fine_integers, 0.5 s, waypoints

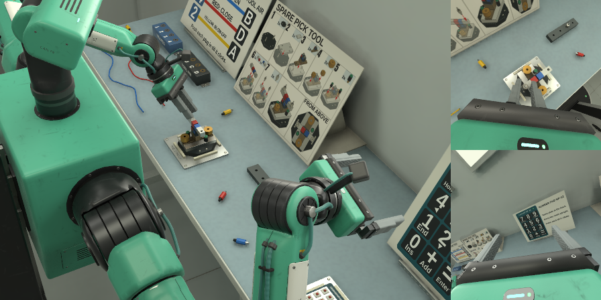R 435 -424 1360, 90 18 -40, 4 -94 -34, 110. L 466 381 980, 39 -41 -83, -72 -70 0, 20. Base. Camera -128 -1052 2125, 34 69 -64, 89 -45 -2
43455,-42408,135979,-23911,2143,-15027,11000,46582,38100,97957,25785,-10872,7972,2045,0,0,0

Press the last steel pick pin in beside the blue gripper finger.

43427,-42414,135984,-23900,2156,-15019,11000,47768,33975,101068,25785,-10868,7958,2845,0,-23,-5
